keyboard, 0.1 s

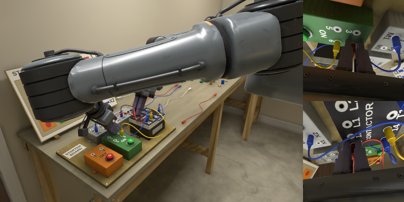R -61 427 786, -29 86 -42, 80 -2 -59, 10. L -146 457 695, 30 87 40, -80 0 60, 11. Base. Camera 1353, 0 43 90, 100 0 0

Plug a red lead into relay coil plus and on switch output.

R> a1 r3 x10 L> a1 r2 w2 x11
